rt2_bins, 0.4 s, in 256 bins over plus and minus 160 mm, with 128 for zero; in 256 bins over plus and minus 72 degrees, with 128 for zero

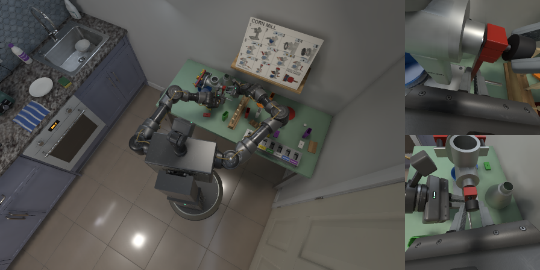R 660 -182 172, 38 63 -68, 93 -29 25, 29. L 670 -139 90, 79 -25 -56, -30 -95 0, 9. Base. Camera -253 -219 1489, 37 11 -92, 19 -98 -5

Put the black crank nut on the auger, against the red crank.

0 126 128 129 128 128 128 255 128 128 128 128 128 128 241 128 128 128
